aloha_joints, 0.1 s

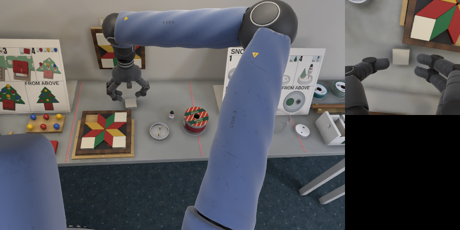R joints 119 7 -114 100 -65 25 69, 701 123 72, -1 0 -100, -40 92 0, 52, tips 0 -38 161, 15 37 163, -15 37 163. Torso joints 504. Base. Camera 78 -155 859, 59 8 -80, 23 -97 7
[2.079, 0.123, -1.984, 1.753, -1.141, 0.439, 1.205, 0.34, 0.000, -0.038, 0.161, 0.015, 0.037, 0.163, -0.015, 0.037, 0.163, 0.504, 0.000, 0.000, 0.000]

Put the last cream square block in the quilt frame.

[2.071, 0.112, -1.999, 1.721, -1.134, 0.434, 1.176, 0.34, 0.000, -0.038, 0.161, 0.015, 0.037, 0.163, -0.015, 0.037, 0.163, 0.505, 0.000, 0.000, 0.000]
